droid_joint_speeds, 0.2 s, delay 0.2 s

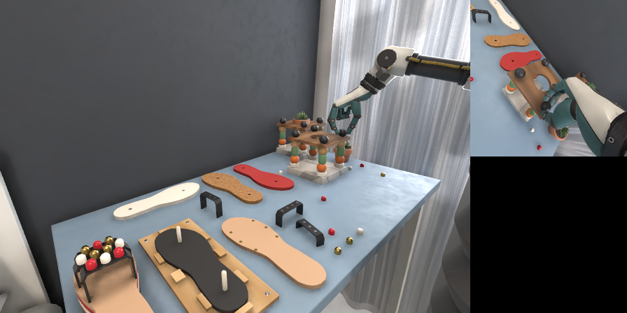R joints 6 43 99 51 -67 -12, 467 -409 149, -1 1 -100, 95 31 -1, 16, tips 14 32 123, 24 64 125, 7 64 125, -9 40 60, -21 39 54. Torso joints 439. Base. Camera 142 373 346, 69 -64 -33, -69 -72 -4

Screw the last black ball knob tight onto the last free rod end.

[0.23, -0.80, -0.09, -1.79, -0.67, 1.62, 0.97, -0.004, -0.027, 0.010, 0.004, 0.014, 0.004, 0.001, 0.010, 0.003, -0.002, 0.003, -0.005, -0.001, 0.005, -0.004, 0.000, 0.000, 0.000, 0.00]
